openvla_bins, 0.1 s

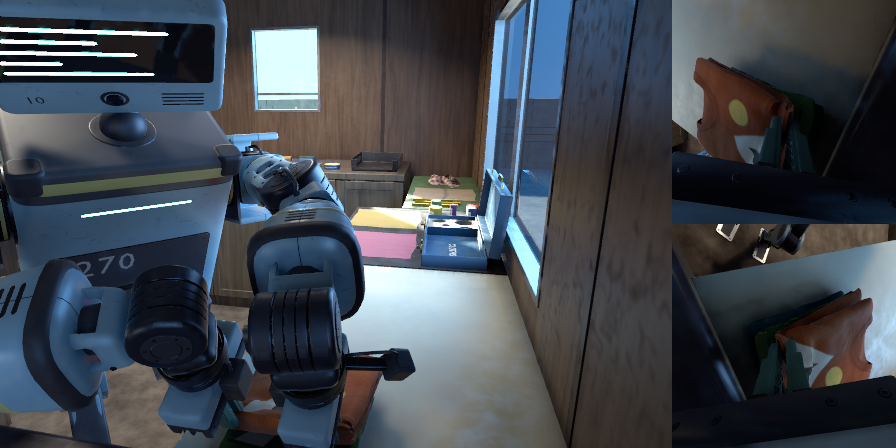R -128 230 573, 11 71 70, 18 -71 68, 7. L -7 237 548, 13 70 70, -19 71 -68, 8. Base. Camera 1256, -1 -96 -27

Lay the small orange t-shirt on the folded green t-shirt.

128 129 128 128 128 128 18 128 129 129 128 128 128 15 128 128 128
